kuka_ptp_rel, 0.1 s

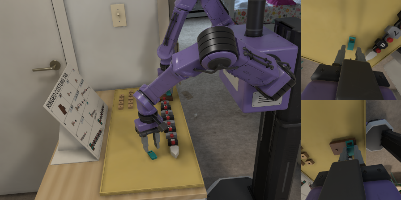R joints 155 -8 -5 135 31 -26 71, 362 -264 842, 0 0 -100, -100 -1 0, 21. L joints 133 25 29 109 -41 -56 -6, 473 181 842, 0 0 -100, -94 -35 0, 35. Torso joints 686. Base. Camera 466 1029 1500, -1 -88 -48, -100 5 -8

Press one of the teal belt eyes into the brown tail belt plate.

R: PTP_REL {A1 -0.29, A2 0.17, A3 0.06, A4 0.20, A5 -0.07, A6 0.61, A7 -0.29}
R: GRIP(8.9)
L: PTP_REL {A1 -0.76, A2 -0.39, A3 -0.17, A4 -0.08, A5 -0.71, A6 0.94, A7 0.14}
